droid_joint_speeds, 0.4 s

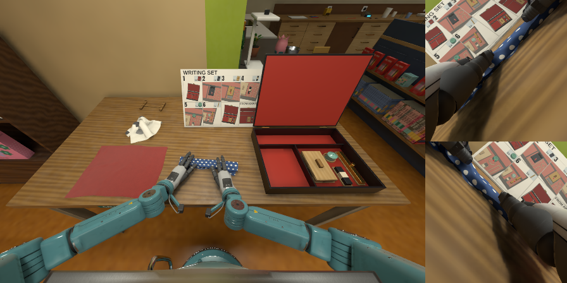R joints 26 22 -73 102 -36 -68 82, 439 -41 758, 41 3 -91, 91 7 41, 30, tips 55 104 74, 26 144 97, 4 153 102. L joints 21 39 -60 106 -27 -41 71, 461 127 758, 39 -12 -91, -87 27 -41, 30, tips 56 -104 74, 27 -143 97, 4 -154 102. Torso joints 310. Base. Head 0 49. Camera 145 0 1363, 66 0 -75, 0 -100 0

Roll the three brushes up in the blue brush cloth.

[-0.06, 0.01, -0.02, 0.06, -0.06, -0.05, 0.00, 0.69, 0.000, 0.000, 0.000, 0.000, 0.000, 0.000, 0.000, 0.000, 0.000, -0.10, 0.04, 0.01, 0.09, -0.08, -0.03, 0.03, 0.70, 0.000, 0.000, 0.000, 0.000, 0.000, 0.000, 0.000, 0.000, 0.000, 0.001, 0.000, 0.000, 0.000, 0.00, 0.00]
